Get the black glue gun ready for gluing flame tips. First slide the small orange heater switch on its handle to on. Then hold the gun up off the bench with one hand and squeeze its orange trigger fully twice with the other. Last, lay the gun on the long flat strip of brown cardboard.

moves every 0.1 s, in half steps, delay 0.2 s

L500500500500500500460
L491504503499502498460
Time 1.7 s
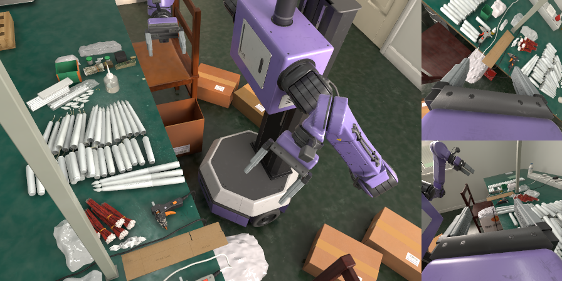C552 R476666465520511403402499479094e495651596 L541665347447576462425479563094e625687370

L474512509499504496460
L443528518496512495481
L406548529495518491500
L381568535493524487500
L370584539491528486500
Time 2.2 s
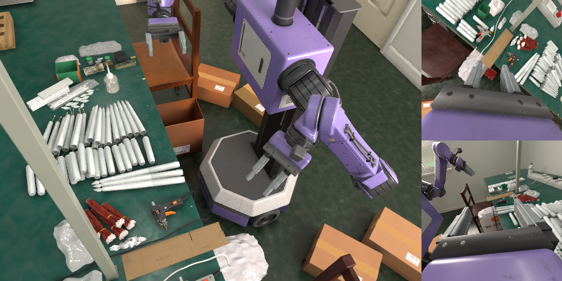C552 R476666465520511403402499479094e495651596 L535668349447576463427481566042e624686369

L372596541491528486500
L380606540492530488500
L388616537492530488500
L397624534492530488500
L411624531492528490500
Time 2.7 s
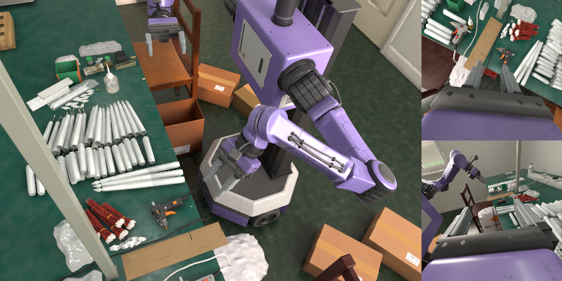C552 R476666465520511403402499480094e495651596 L510685356449580468439492579042e615677360

L426616526495524491500
L447594519496516495500
L464568513499510496500
L479542507
hold
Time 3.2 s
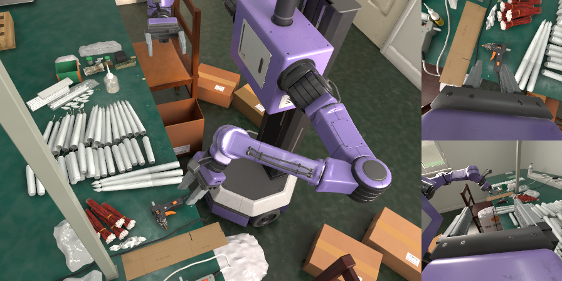C552 R476666465520511403402499479094e495651596 L494708361450582472452500588042e604664354

hold
L501502502
hold
hold
L488514485
L475530471
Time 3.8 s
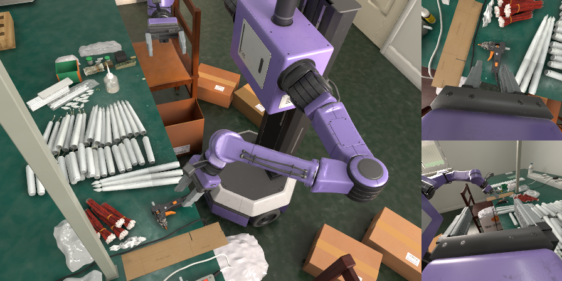C552 R476666465520511403402499479094e495651596 L492712362450582473453500588042e600662353

L472544468
L477548472
L488542485501502502500
L495530493
L499518498
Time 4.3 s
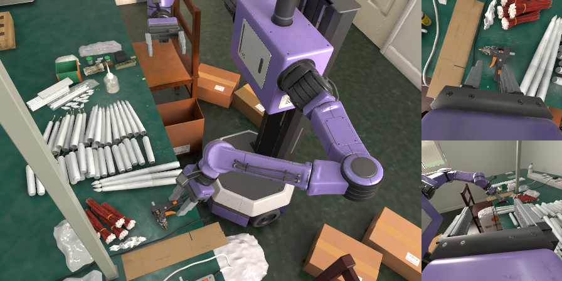C552 R476666465520511403402499479094e495651596 L489718358450582473453500588042e597659352

hold
hold
L500508500499500498500
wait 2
L497508497
L492508496
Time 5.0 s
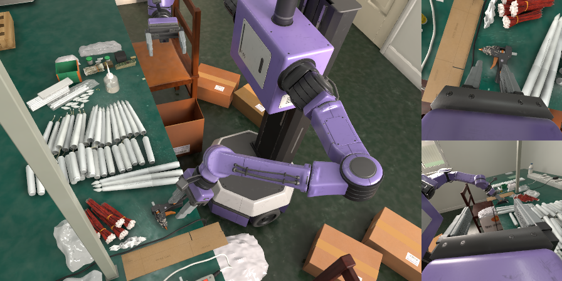C552 R476666465520511403402499479094e495651596 L488721357448582474454499589042e596659352

L489508493
L487506492
L489498493
L496490499
L503490520
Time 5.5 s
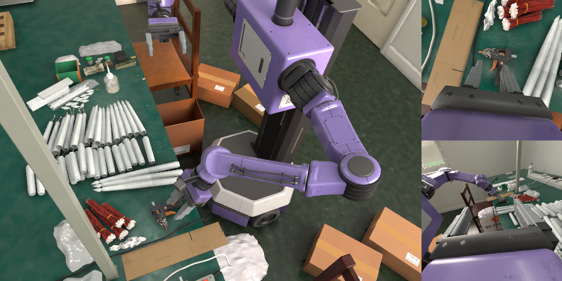C552 R476666465520511403402499479094e495651596 L487721356449582474454499589042e595658352

L515492543
L526504555
L529518551
L521532535
L512538521
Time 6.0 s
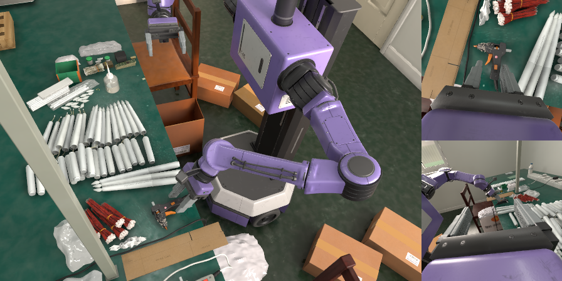C552 R476666465520511403402499479094e495651596 L489720362449582474454500589042e595658352

L505534509
L501526504
L501516502
hold
hold
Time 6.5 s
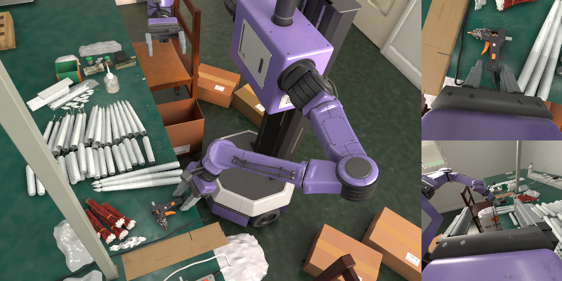C552 R476666465520511403402499479094e495651596 L491726366449582474454500589042e595659352

hold
hold
R500500500500500500460 L502500499500500500460
L500500500500500500460
L500500500500500500476
hold
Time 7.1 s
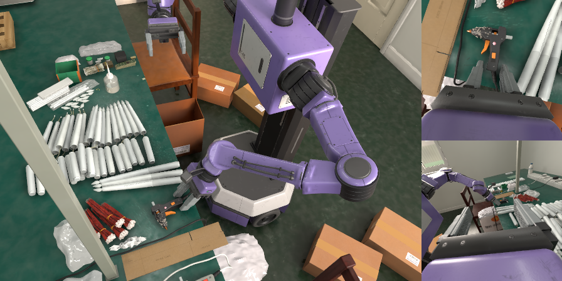C552 R476666465520511403402499479093e495651596 L491727366449582474454500589039e594659352

hold
Re498516501
hold
Re499526504
Re499524503
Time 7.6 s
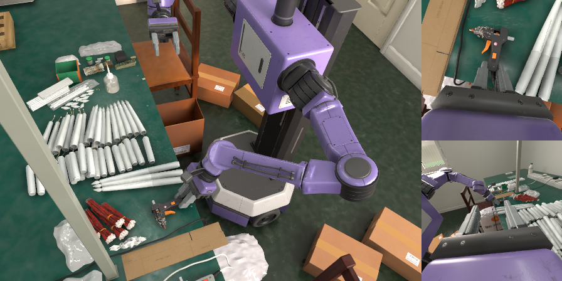C552 R476666465521511403402499479054e495651596 L491727366449582474454500589022e594659352

Re499526504
Re499522504
R502500495501500502500 L500498500
R504502482504498505500e483502489 L500494500
R510508456508498512500e462486469 L502486499500502500500
